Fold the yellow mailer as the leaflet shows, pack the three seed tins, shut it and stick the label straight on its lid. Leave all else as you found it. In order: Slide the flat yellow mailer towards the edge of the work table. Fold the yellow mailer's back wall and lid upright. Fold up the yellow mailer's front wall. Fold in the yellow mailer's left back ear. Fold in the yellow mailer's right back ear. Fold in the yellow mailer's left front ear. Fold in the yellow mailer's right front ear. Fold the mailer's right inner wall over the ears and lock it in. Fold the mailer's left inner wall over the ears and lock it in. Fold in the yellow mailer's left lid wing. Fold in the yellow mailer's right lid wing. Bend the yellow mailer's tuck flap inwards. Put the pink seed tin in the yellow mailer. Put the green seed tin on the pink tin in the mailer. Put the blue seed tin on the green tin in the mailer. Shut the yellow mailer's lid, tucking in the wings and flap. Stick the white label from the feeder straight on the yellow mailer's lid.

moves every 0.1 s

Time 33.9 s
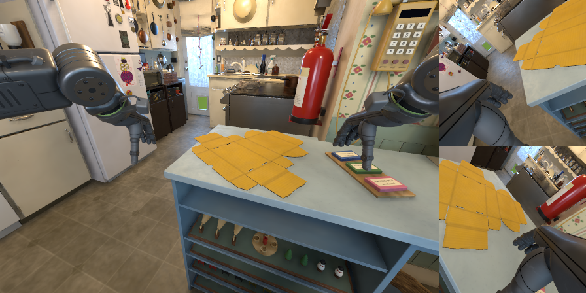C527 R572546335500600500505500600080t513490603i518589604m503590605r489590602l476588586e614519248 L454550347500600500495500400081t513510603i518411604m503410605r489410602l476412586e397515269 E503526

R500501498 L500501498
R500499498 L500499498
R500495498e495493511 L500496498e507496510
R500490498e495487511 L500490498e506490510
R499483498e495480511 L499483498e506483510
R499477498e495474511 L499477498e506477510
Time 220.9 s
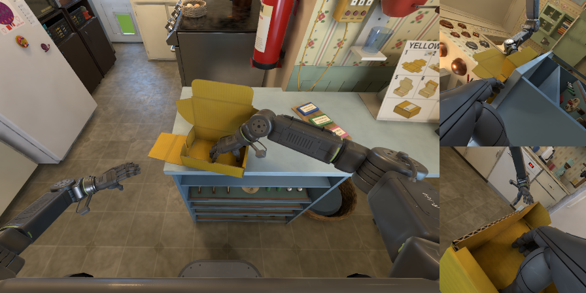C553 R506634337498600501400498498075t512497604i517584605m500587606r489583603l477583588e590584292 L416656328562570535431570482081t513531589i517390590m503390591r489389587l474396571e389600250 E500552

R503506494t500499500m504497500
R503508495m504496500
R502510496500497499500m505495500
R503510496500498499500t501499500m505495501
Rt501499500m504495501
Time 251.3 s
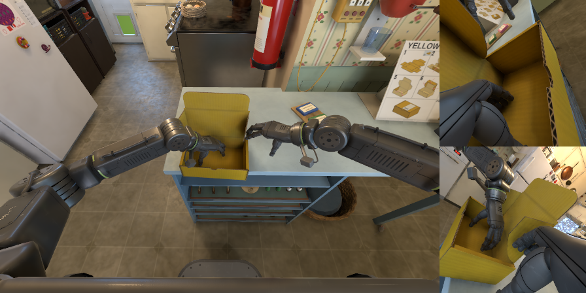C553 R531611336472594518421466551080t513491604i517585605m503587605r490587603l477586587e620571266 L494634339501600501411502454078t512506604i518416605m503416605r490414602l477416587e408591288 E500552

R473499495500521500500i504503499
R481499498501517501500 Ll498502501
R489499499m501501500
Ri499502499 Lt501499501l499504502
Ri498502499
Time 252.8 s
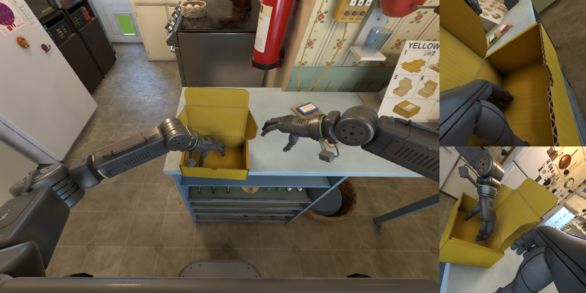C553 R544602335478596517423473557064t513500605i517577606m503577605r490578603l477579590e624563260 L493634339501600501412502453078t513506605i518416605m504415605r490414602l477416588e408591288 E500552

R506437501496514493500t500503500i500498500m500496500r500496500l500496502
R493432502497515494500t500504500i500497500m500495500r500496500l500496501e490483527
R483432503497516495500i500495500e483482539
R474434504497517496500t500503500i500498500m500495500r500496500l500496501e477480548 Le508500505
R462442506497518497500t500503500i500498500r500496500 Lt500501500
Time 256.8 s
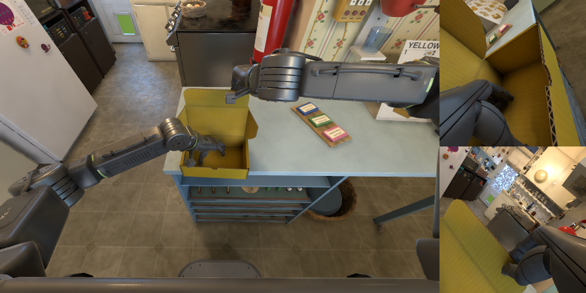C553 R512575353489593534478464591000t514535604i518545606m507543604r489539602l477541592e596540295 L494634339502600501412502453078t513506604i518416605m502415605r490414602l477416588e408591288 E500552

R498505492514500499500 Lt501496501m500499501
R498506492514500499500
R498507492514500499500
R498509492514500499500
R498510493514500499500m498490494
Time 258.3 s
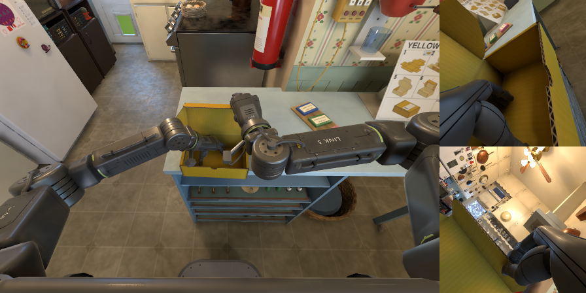C553 R511582347492561579476422558000t514535604i518545606m507544604r490538601l477541592e596562296 L493634340501600502412502453077t513505604i518416605m503415605r490414602l477416588e408591288 E500552

R498521496513501498500e498549489
R498521497513501498500e496543489 Lt500497501
R498522499513500499500e497540487
R498523500513500499500e497538486
R499524501512500498500e497536485 Lm501502501
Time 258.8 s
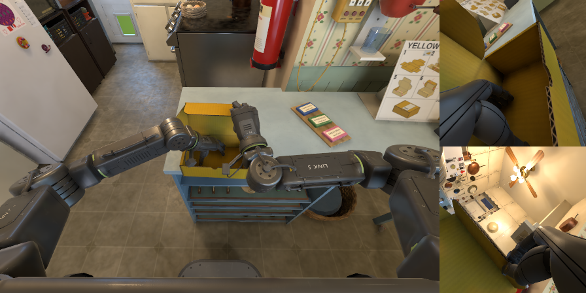C553 R512586346493544590475412541000t515535604i518546607m507546604r490539602l477541592e596579291 L493634340501600501412502453077t513505605i518416605m503415605r490414602l477416588e408591289 E500552

R498524502512500498500e495534485
R498524503511500498500e495530486 Lm502502502
R498521503e495522490
hold
hold
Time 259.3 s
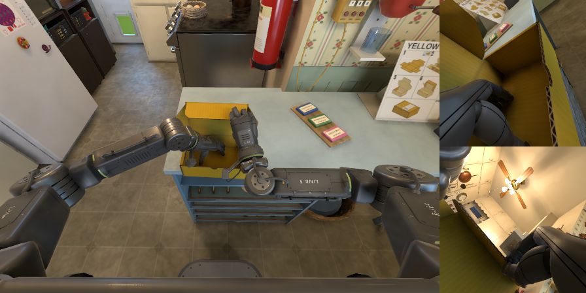C552 R512590347494530595474407527000t515535604i518548607m507548604r490541602l477541592e596589286 L493634340501600502412502453077t513505605i518416605m503415605r490414602l477416588e408591289 E500552

R498512501497499499500
hold
hold
hold
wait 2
R498510501494500499500 Lm502503501
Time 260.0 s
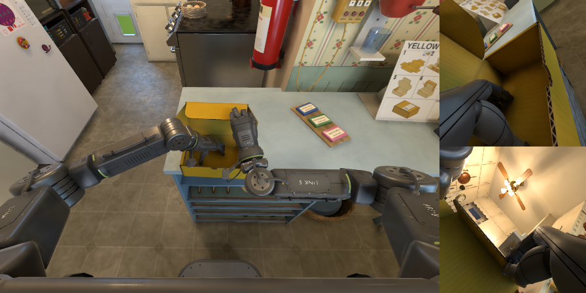C552 R512590347494528596474407526000t515535604i518548607m507548604r490541602l477541592e596590285 L493634340501600502412502453077t513505605i518416605m503415605r490414602l477416588e408591289 E500552

R498504498488500499500e499501501
R498497494481500500500t503530482i498478490m497489496r501496498e500502499
R499492489475500501500t500511496i499492498m499496499r500499499e501502498
R500488485472499501500t500499500i500501500m501500500r500501500e500501499
R501485480471499501500t500499500m501501500r500501500l500502500e497502501
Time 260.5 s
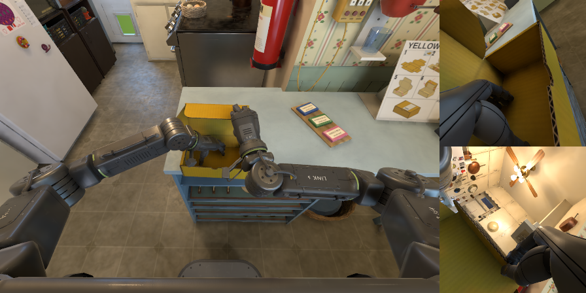C553 R512587343493549587475415547003t515533604i518549607m507548605r489542602l477541592e596590284 L494634340501600501412502453077t513505605i518416605m504415605r490414602l477416588e408591288 E500552

R502482477473499501500t500499499i500501499m501502499r500502500l500503500e491512498
R502486480480499501500t500499499i500505500m501503499r500502500l500503500e484528489 Lt499497500
R501491486t499495499i500506498m501507500r500507500l500506500e477543479
R501497493t498487500i500513497m500511501r500516500l499516500e470552470
Rt498485501i500514498m498512501l500518500e463555464 Lm501504502
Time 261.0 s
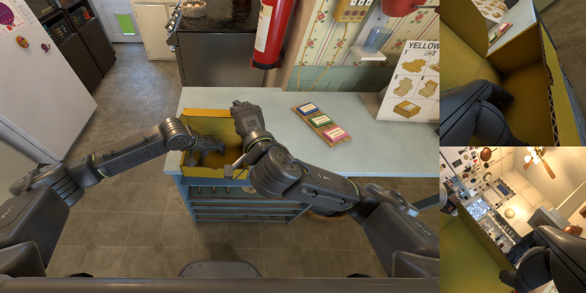C553 R512583337491567574475427563021t514524604i518557605m508559605r489554602l476553592e591601279 L494634340501600501412502453077t514505604i518416605m504415605r490414602l477416588e408591288 E500552

Ri500509499m498509501l500512500e457554461 Lt498497501l499500500
Rm497503500r500507500l501508499e450551458 Lm500504502
Rt499498500i500499500m497499500e444546457
Re437539456
Re432532456
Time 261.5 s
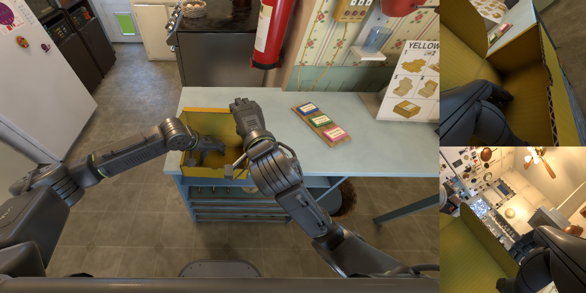C553 R512582337491567574475427563034t513516604i518563605m503563605r489563602l477565591e572621263 L494634340501600501412502453077t513505605i518416605m503415605r490414602l476416588e408591288 E500552

R502499497497501500500t500497500i500502500m500502500r500503500l500503500e433521470
R503490492490502500500e427508491 Lm501504501
R502485488486501500500e426498506
R500487490488500500500m500501500e443493511
R499493493
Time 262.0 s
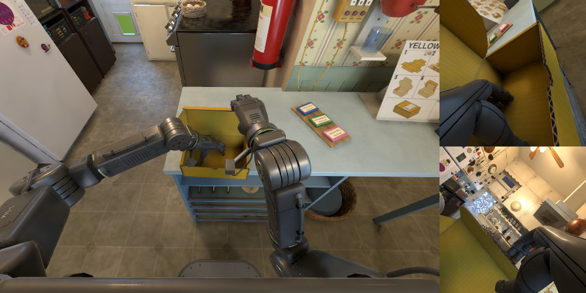C553 R512579334491575565476435572039t513513604i518565605m504565605r489566602l477567591e545626255 L494634340501600501412502453077t513505605i518416605m503415605r490414602l476416588e409591288 E500552

hold
Lt498498500m501505502
R501501499
hold
Ll501500500
hold
Lt498497501
R501501499 Ll499500500
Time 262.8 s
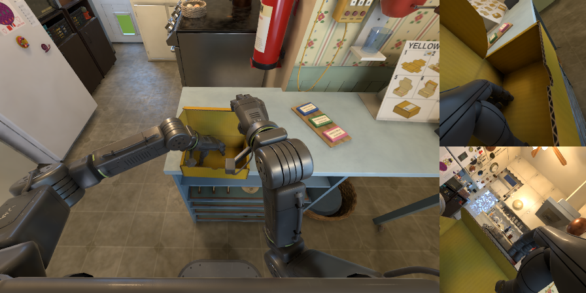C553 R512579334492576564476436573039t513513604i518565605m504565605r489566602l477567591e542625256 L494634340501600501412502453077t513505605i518416605m504415605r490414602l477416588e408591288 E500552

Lt498497500
hold
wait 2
Ll500501500
L499508498t499497501m500506502l500499500
L499503500l501500500
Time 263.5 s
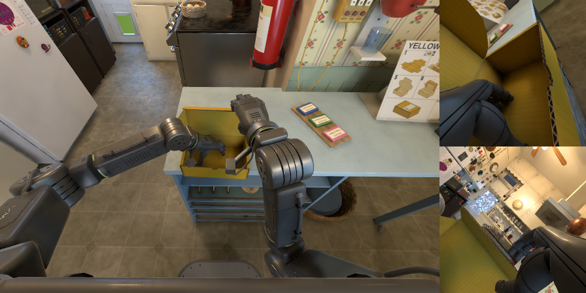C553 R512579333492576564476436573039t513513604i518565605m504565605r489566602l477567591e542625256 L494634340501600501412502453077t512505604i518416605m504415605r490414602l477416588e408591288 E500552

L499497503l500499500
L499496513m500506501
L498497523l499500500
L499498531t501502500m500501500
R503501498t500498500i500502500m500502500r500502500l500502500 L499498534t501503499m500496499
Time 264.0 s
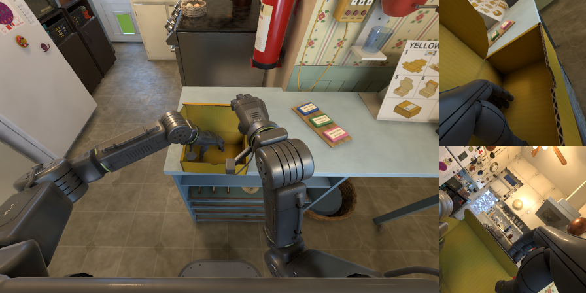C553 R512578333492576564476436573039t513513604i518565605m504565605r489566602l477567591e542625255 L493633345500600500412500453072t512503605i518416605m504420606r490414602l477416588e411589290 E500552

R518501505t500495500i500505500m500505500r500505500l500503500e523498514 L500499536t501503499m500495499
R536502515m500505500e553495524 L500500536l500499500
R553501523l500502500e581489530 L501500537
R562501527l499503500e595481526 L501500535
R566504523497500501500t500494500i500506500m500506500r500506500l499507499e588479515 L501499526
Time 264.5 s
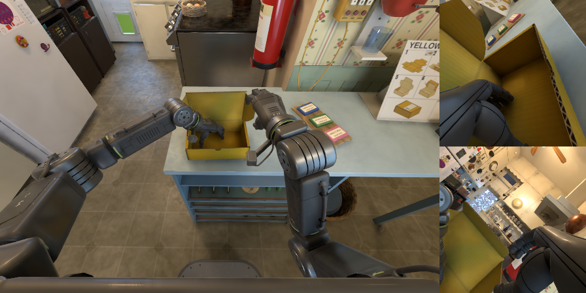C553 R525579339492576564476436573048t513509604i518570605m504570605r489571602l477571592e561623261 L493632359500600499412500453078t513506604i518416605m503416605r490414602l477416588e419587296 E500552

R566509516493500501500t500493500i500507500m500507500r500507500l500507499e581477503 L500497513
R566515508489500501500e582471492 L500481496
R566521502486500501500e587462484 L498461483t500497500i500502500m500502500r500503500l500502501
R567524498484499501500e588453477 L495445473t500494500i500505500m500504500r500506500l500504502
R567526496482499501500e575453475 L491440467m500504500r500506500
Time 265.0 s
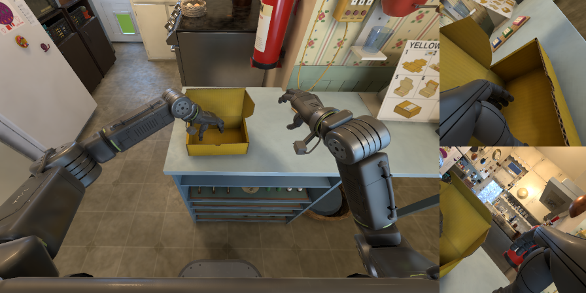C553 R549585343490584553476446581062t513502604i518577605m504577605r489577602l477578590e595612256 L493624360500600500412500453072t513503604i518418606m504417605r490417602l477418589e417583297 E500552

R567526495482499501500 L477451461t500498500i500502500m500500499
R567526495482500501500 L462466456t500490501i500504501m500503500r500505500l500504502
R566526496482500501500 L447479461t500497500i500501500m500502500r500502500l500501501
R566526496482500501500 L436486470t500496500i500503500m500505501r500506500l500504501
R566527495482499501500 L430489483499500500500t500498499m500505500l500504501e459486469
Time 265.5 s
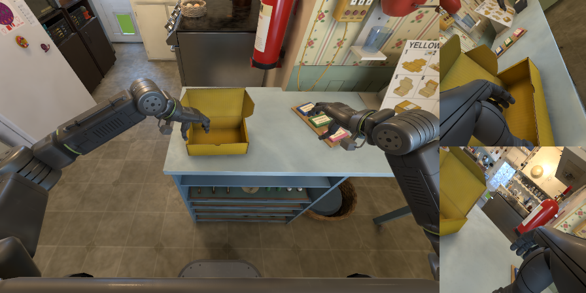C553 R575595341489594531475467591062t513502604i518577605m504577605r489577602l477578590e613598244 L478610346500600501412500453061t513496605i518423606m504422605r490424602l477424591e399578288 E500552

R567528495482499501500 L427489494t500496500i500504500m500507500r500506500l499505501
R567528495482499501500e515475504 L431488508500501496500t500495500i500508500r500505500l499502500
R566528494482499501500e517468508 L437486520501503491500i500503500m500505500l499500499
R566528493482499501500e516467512 L442485529501505487500i500503500m500504500l499498499
R564528492482500501500e515466516 L445485534502505485500t500495500m500502500l499498498
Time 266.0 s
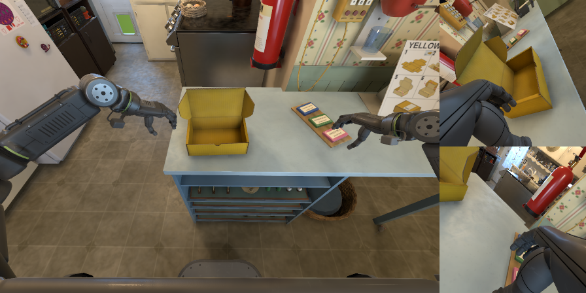C553 R600606340486599508474489596062t513502604i518577605m504577605r489577602l477578590e620588240 L453605350507600501411506455048t513490604i518429606m504430605r490431602l478432593e387573277 E500552

R550521493487500500500e510474517 L447484536503505484500t501484498i500508499m500504499
R531512494 L450485535503505484500t500501500i500502500m500501500l500498498
L462489526503504488500l500499499
Li500498500
hold
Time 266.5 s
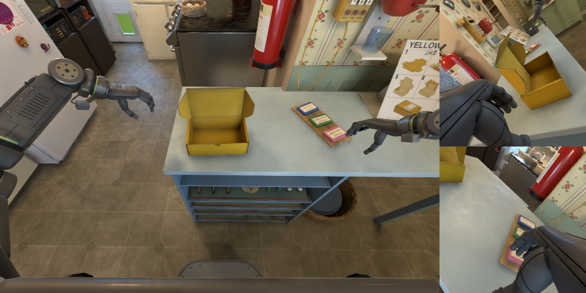C553 R612611338486599496473500596062t513502604i518577605m504577605r489577602l477578590e624580241 L437599362525597502411524461044t513489604i518432606m504432605r490431602l477430591e389573280 E500552

R501501495500501500500
hold
L500500498
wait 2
L499499498
hold
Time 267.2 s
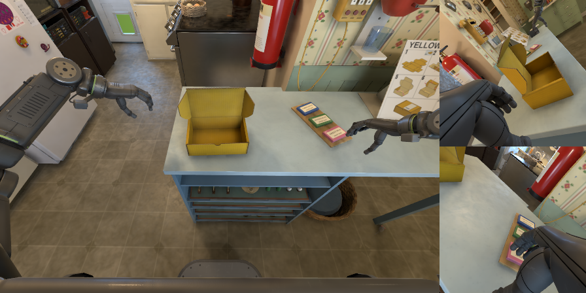C553 R612611338486599496474500597062t513502604i518577605m504577605r489577602l477578590e624579241 L436599363526597503411525461045t513490604i518432605m504432605r490431602l477430591e389573280 E500552

hold
hold
hold
B504493506
L500500497 B512480517
B520466529
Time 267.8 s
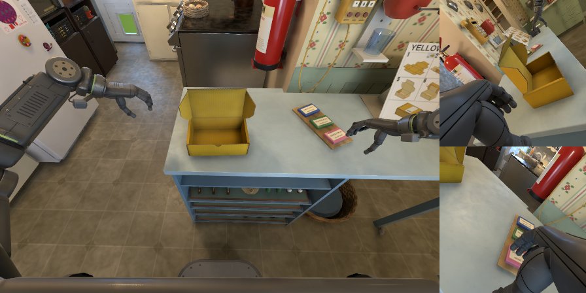C553 R613610339487599496474500597062t513502604i518577605m504577605r489577602l477578590e626580242 L437599364526596503411525461045t513490604i518432605m504432605r490431602l477430591e391573281 E500552

B525458536
B525457537
R500501495500500500500 B522463531
R497498493 B514476520
hold
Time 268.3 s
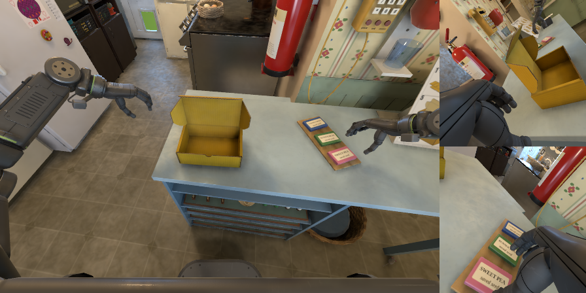C553 R611612338486599496474501596062t513502604i518577605m504577605r489577602l477578590e622579240 L435599362525597502411524461045t513490604i518432605m504432605r490431602l477430591e387573278 E500552

hold
hold
hold
hold
hold
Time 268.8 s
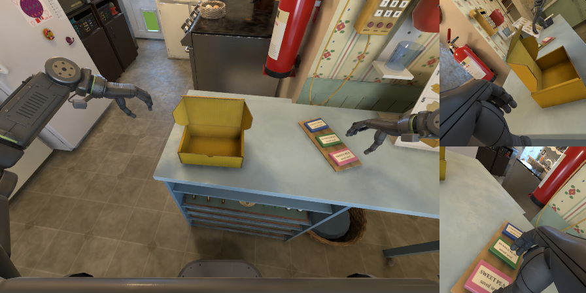C553 R612611338486599496474501596062t513502604i518577605m504577605r489577602l477578590e624579241 L436599363526597503411525461045t513490604i518432605m504432605r490431602l477430591e389573280 E500552

hold
hold
hold
hold
hold
Re493511514
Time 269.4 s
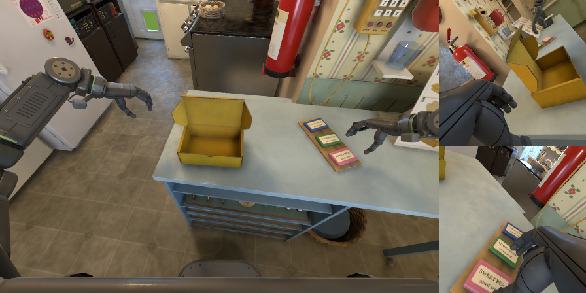C553 R612611338486599496474501596062t513502604i518577605m504577605r489577602l477578590e624579241 L436599363525597503411524461045t513490604i518432605m504432605r490431602l477430591e389573280 E500552

L500500497
hold
hold
hold
E495499
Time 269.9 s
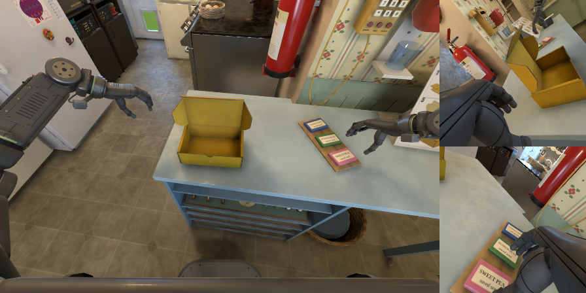C553 R612611338486599496474501596062t513502604i518577605m504577605r489577602l477578590e623581241 L436599363525597503411524461045t513490604i518432605m504432605r490431602l477430591e389573279 E500552

E476498
E446496
E417494
E403493
E411494
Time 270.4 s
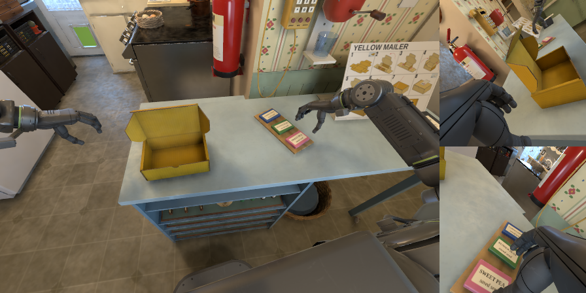C551 R572611368488599492444501583062t513502604i518577605m504577605r489577602l477578590e614581280 L398599335523597511428524435045t513490604i518432605m504432605r490431602l477430591e380573241 E481551

E438496
hold
hold
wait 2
R502501496
hold
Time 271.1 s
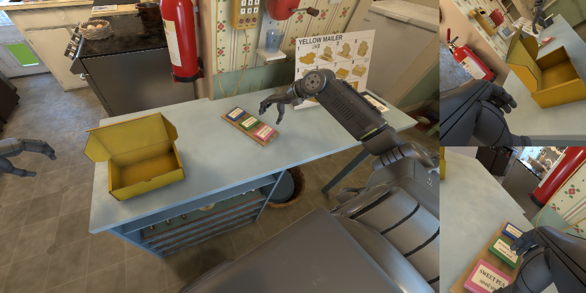C551 R549612378490599490431501573062t513502604i518577605m504577605r489577602l477578590e605581298 L383599317521597514440524424045t513490604i518432605m504432605r490431602l477430591e380574221 E472550

R502502496
R501513496500499500500
R501527497501498500500
R500539497501496500500
R500544498501496500500
R500543498
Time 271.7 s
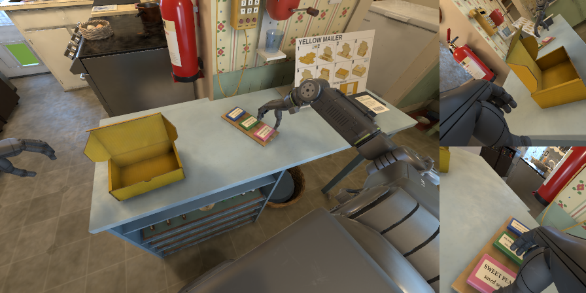C551 R549621378490599490429500570062t513502604i518577605m504577605r489577602l477578590e603586297 L383599317521597514440524424045t513490604i518432605m504432605r490431602l477430591e380574221 E472550

R500539497
R500530497
R501521497
hold
R502506497
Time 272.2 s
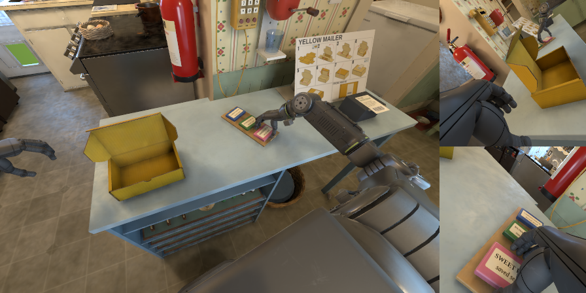C551 R548632378490599490428500569062t513502604i518577605m504577605r489577602l477578590e601590297 L383599317521597514440524424045t513490604i518432605m504432605r490431602l477430591e380574221 E472550

hold
Rt500503500i500498500m500498500r500498500l500498501
Rt500508500i500493500m500492500r500493500l500493501
Rt500512500i500488500m500488500r500489500l500488501
Rt500502500i499500500m500498500r500495500l500496500
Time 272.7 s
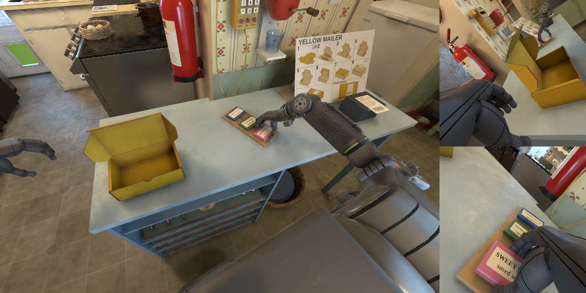C551 R548632379491599490428500569051t513507605i518571605m504571605r489571602l477570592e601590296 L383599317521597514440524424045t513490604i518432605m504432605r490431602l477430591e380574221 E472550

Rt500509500i500498500m500501500r500499500l499500500
Rt501519498i500494499m500499499r500499500
Rt501525496i500489499m500496499
Rt500522496m500494499
Rt500523496i499486499m500491499r501497499l500497500
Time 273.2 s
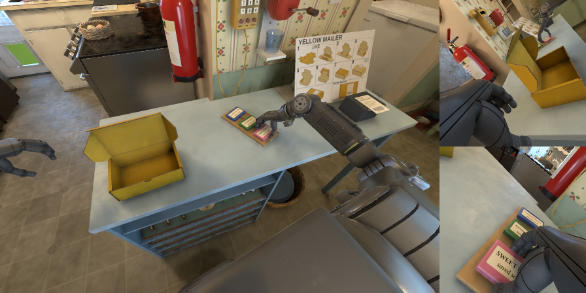C551 R548632379491599490428500569049t514510604i518572605m503572605r489572603l476571592e601590296 L383599317521597514440524424045t513490604i518432605m504432605r490431602l477430591e380574221 E472550

hold
Rr501496500
Ri500486499m500492499
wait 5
R501500496t499524496l501499500
hold
hold
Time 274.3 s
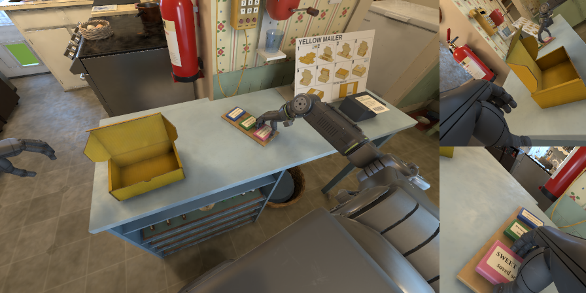C551 R548632378491599490428500569049t513509605i517571605m503571605r490571602l477569592e601590296 L383599317521597514440524424045t513490604i518432605m504432605r490431602l477430591e380574221 E472550

hold
R502493497
R502483497
R502465497500502501500
R499451494500504501500
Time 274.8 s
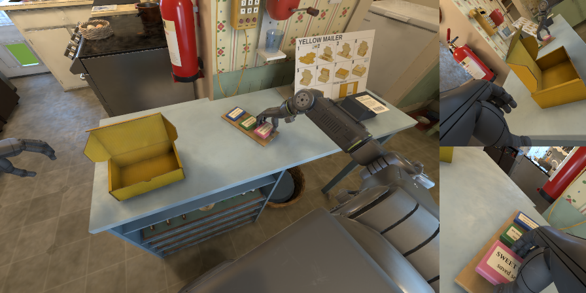C551 R548626378490599490428500570049t513509605i517571605m503571605r490571603l477568592e602589297 L383599317521597514440524424045t513490604i518432605m504432605r490431602l477430591e380574221 E472550

R486451484500506501500
R471460472500506500500m501493499l499500500
R457474462500507500500
R449485456500507500500
R445491454500507501500
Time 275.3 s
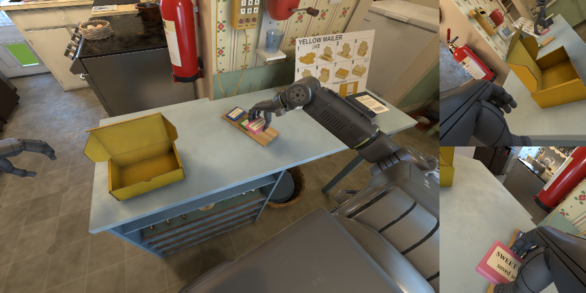C551 R535613368490599491435500576049t513509605i517571605m504571605r490571603l477568592e605584296 L383599317521597514440524424045t513490604i518432605m504432605r490431602l477430591e380574221 E472550

R443494453500506501500e483510515
R443495453500506501500e480508521
R443495452500506501500e476505526
R443495452500507501500e470506530
R442495453500507501500e463508534
